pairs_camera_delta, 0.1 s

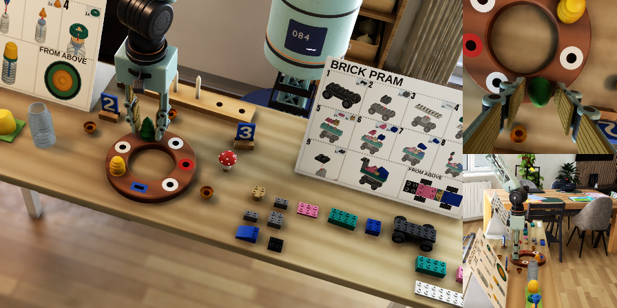R -207 -69 1434, -10 64 76, -96 -27 11, 49. Camera 1123, 10 -64 -76

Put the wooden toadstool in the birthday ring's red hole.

position x=+4 y=-24 z=-29
